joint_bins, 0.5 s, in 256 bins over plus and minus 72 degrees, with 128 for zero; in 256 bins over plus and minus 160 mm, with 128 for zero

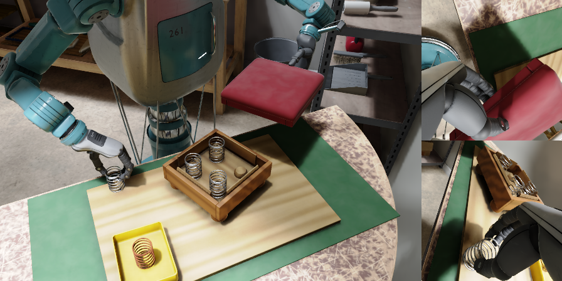R joints -34 30 40 133 74 -76 -46, 264 -366 811, 0 0 -100, 74 67 0, 34, tips 16 22 124, 21 71 125, 4 72 126. L joints 5 59 -8 123 101 -61 123, 391 174 921, 18 -98 4, -1 4 100, 35, tips 14 -23 124, 20 -73 125, 4 -74 125. Torso joints 265. Base. Camera 892 -621 1475, -54 51 -67, 69 72 -1

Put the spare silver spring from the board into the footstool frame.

130 134 136 133 135 122 137 51 127 129 127 128 126 128 129 126 127 128 128 128 128 128 128 128 54 128 128 128 128 128 128 128 128 128 128 128 128 128
